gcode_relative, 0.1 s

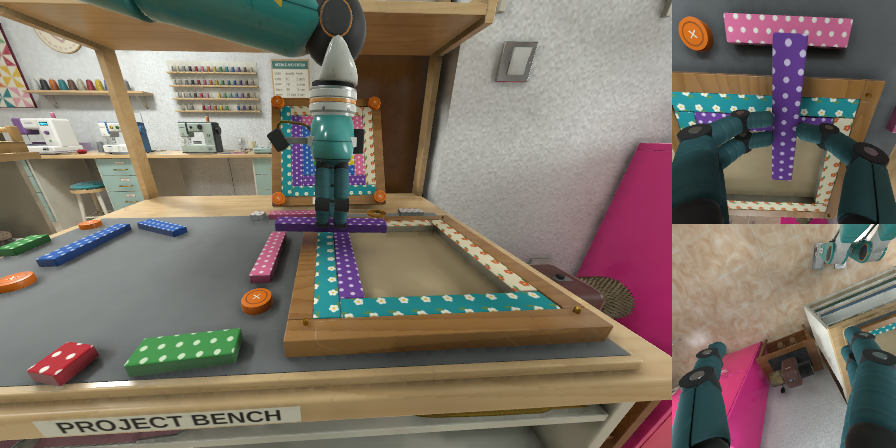R 294 -418 335, 0 0 -100, 0 100 0, 126, tips 0 -75 146, 12 74 147, -12 74 147. L 489 133 70, -2 2 -100, 94 34 -1, 21, tips 0 21 130, 12 -18 131, -12 -18 131. Base. Head 18 22. Camera 188 28 196, 88 28 -37, 30 -95 0

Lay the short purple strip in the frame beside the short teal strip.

T2 G91 G1 X-10.3 Y-24.4 Z-0.6 A0.3 B0.0 C0.2 S6.3
